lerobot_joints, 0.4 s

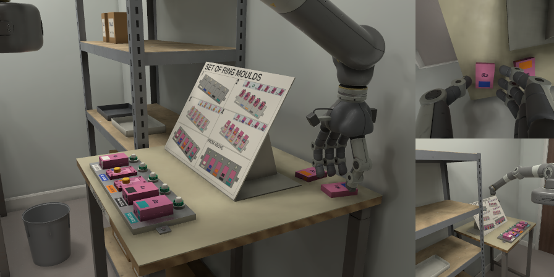R joints 32 87 33 42 -56 69 -103, 750 -239 46, 1 4 -100, 23 97 4, 57, tips 0 -41 176, 30 39 178, 0 39 179, -30 39 178. Torso joints 980. Base. Camera 95 -827 376, 45 85 -28, 89 -46 0
{"j1.pos": 31.7, "j2.pos": 87.2, "j3.pos": 33.1, "j4.pos": 41.9, "j5.pos": -56.0, "j6.pos": 68.7, "j7.pos": -103.2, "grip.pos": 37, "thumb_x.pos": 0.0, "thumb_y.pos": -40.7, "thumb_z.pos": 175.7, "index_x.pos": 30.3, "index_y.pos": 38.5, "index_z.pos": 178.1, "middle_x.pos": 0.0, "middle_y.pos": 39.4, "middle_z.pos": 178.6, "ring_x.pos": -30.3, "ring_y.pos": 38.8, "ring_z.pos": 178.0, "t1.pos": 980.2, "forward.pos": 0.0, "left.pos": 0.0, "turn_left.pos": 0.0}

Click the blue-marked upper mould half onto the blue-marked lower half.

{"j1.pos": 31.3, "j2.pos": 89.0, "j3.pos": 32.9, "j4.pos": 40.4, "j5.pos": -55.8, "j6.pos": 67.8, "j7.pos": -103.1, "grip.pos": 38, "thumb_x.pos": 0.0, "thumb_y.pos": -41.4, "thumb_z.pos": 175.7, "index_x.pos": 30.3, "index_y.pos": 39.1, "index_z.pos": 178.0, "middle_x.pos": 0.0, "middle_y.pos": 39.6, "middle_z.pos": 178.6, "ring_x.pos": -30.3, "ring_y.pos": 38.7, "ring_z.pos": 178.0, "t1.pos": 980.2, "forward.pos": -0.2, "left.pos": 0.0, "turn_left.pos": 0.0}
